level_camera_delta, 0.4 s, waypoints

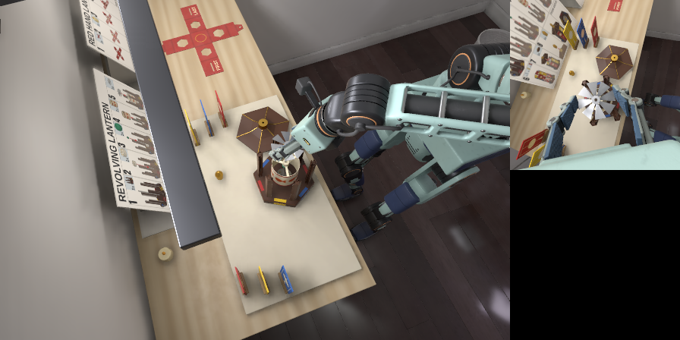R 62 637 365, -35 90 28, 64 1 77, 79. Base. Camera 893, -2 91 42, 100 3 0

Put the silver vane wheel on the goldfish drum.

R502505502501500499492 B500500500
